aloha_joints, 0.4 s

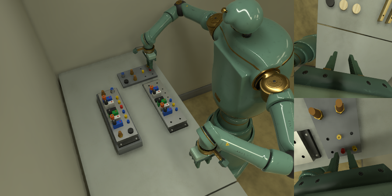R joints 74 77 -81 110 107 -92 55, 418 -408 856, 0 0 -100, 11 -99 0, 26. L joints 78 73 -61 116 132 -125 1, 424 367 982, 0 0 -100, 99 11 0, 36. Torso joints 292. Camera 722 759 1920, -15 -64 -75, -96 28 -5
[1.359, 1.269, -1.069, 2.021, 2.296, -2.177, 0.026, 0.33, 1.297, 1.344, -1.419, 1.917, 1.865, -1.608, 0.956, 0.23, 0.292]

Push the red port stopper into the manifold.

[1.359, 1.269, -1.069, 2.021, 2.297, -2.177, 0.026, 0.33, 1.273, 1.331, -1.426, 1.899, 1.834, -1.573, 0.941, 0.23, 0.292]
